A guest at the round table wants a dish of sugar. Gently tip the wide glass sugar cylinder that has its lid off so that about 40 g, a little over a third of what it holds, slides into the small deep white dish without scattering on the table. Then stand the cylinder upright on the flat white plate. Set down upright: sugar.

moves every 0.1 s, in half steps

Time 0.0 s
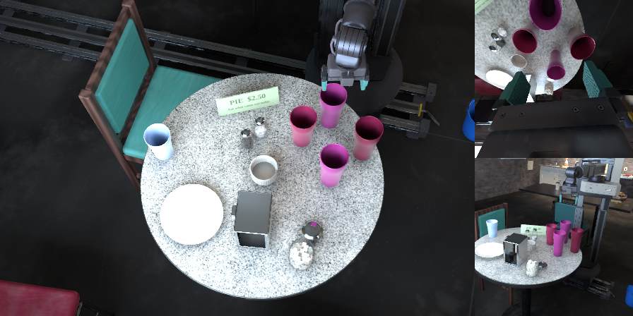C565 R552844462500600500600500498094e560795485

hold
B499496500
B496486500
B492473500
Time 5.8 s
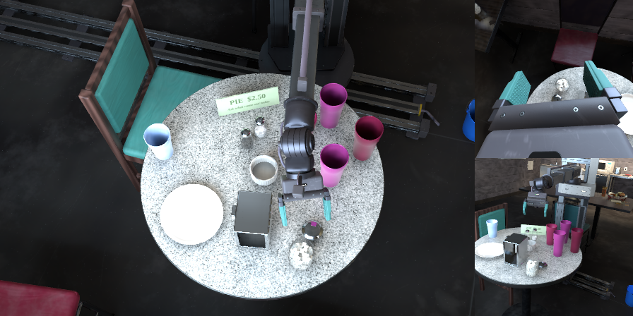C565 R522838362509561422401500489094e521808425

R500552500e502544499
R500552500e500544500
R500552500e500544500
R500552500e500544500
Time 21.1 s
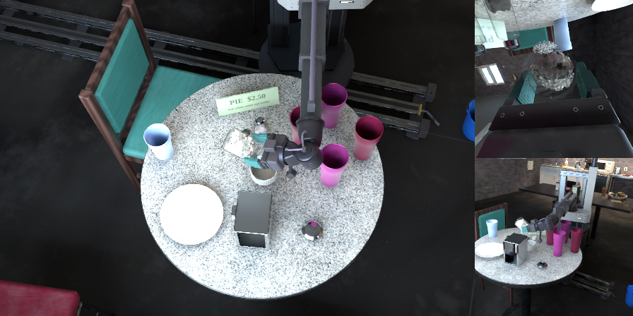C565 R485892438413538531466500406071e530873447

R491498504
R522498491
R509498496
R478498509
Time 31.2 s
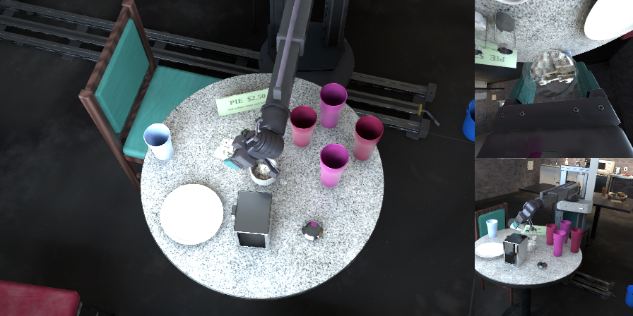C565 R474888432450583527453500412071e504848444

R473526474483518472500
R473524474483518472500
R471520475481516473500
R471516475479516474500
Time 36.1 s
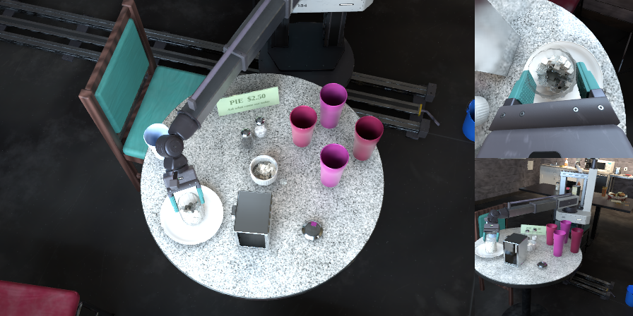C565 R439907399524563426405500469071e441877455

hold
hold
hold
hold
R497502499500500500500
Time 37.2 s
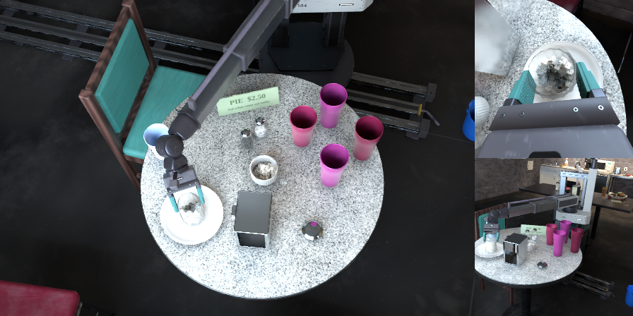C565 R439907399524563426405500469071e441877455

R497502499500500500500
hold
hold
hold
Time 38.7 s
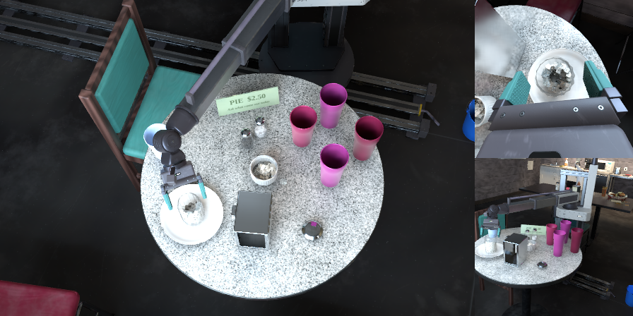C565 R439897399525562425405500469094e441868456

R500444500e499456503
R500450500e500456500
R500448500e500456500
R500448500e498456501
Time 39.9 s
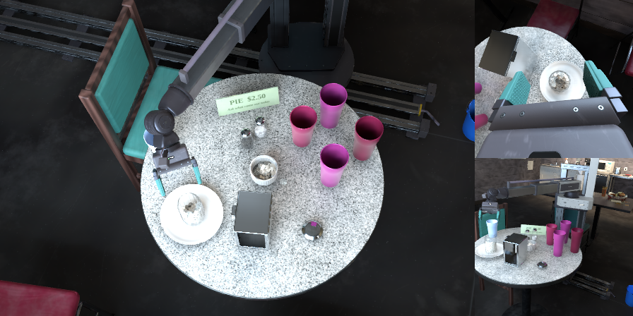C565 R439870399524563426405500469094e441839456

hold
hold
hold
hold
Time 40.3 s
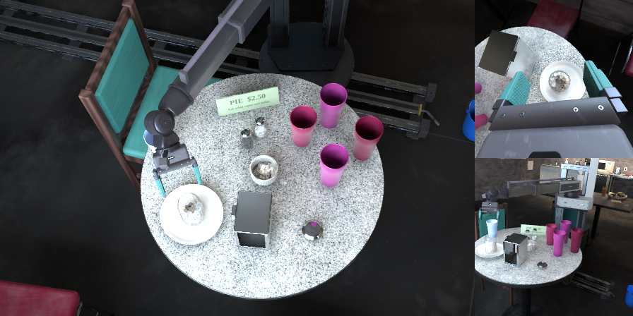C565 R439870399524563426405500469094e441839456

hold
hold
hold
hold
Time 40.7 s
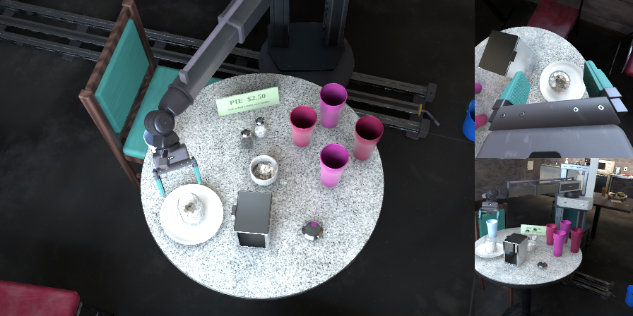C565 R439870399524563426405500469094e441839456

done
